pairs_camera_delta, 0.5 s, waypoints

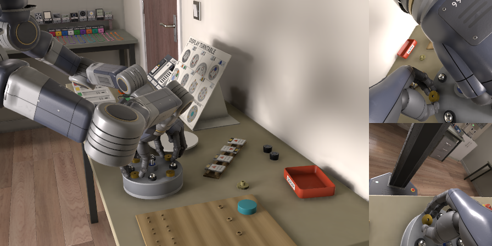R -129 128 1141, 2 93 36, -95 -9 29, 20, tips 15 29 124, 24 64 125, 6 64 125, -10 40 66, -22 39 60. L -45 91 1235, 2 93 36, -91 -13 39, 19, tips 15 -29 124, 24 -64 126, 6 -63 125, -10 -41 66, -22 -39 59. Base. Camera 596, -2 -93 -36

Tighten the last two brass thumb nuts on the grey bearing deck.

R: position x=+0 y=+1 z=+0 rotation rx=+0.2 ry=+17.1 rz=+6.2 grip=-19 thumb thumb_x=+1 thumb_y=+11 thumb_z=-2 index index_x=-1 index_y=-7 index_z=-1 middle middle_x=+0 middle_y=-5 middle_z=-1 ring ring_x=+0 ring_y=+0 ring_z=-4 little little_x=+1 little_y=+0 little_z=-3 | L: position x=+0 y=+1 z=+1 rotation rx=+0.4 ry=+16.8 rz=+6.7 grip=-19 thumb thumb_x=+1 thumb_y=-14 thumb_z=-4 index index_x=-1 index_y=+8 index_z=-3 middle middle_x=+0 middle_y=+7 middle_z=-3 ring ring_x=+0 ring_y=+0 ring_z=-4 little little_x=+1 little_y=-1 little_z=-3 | base forward=+0 left=+0 turn_left=+0.0
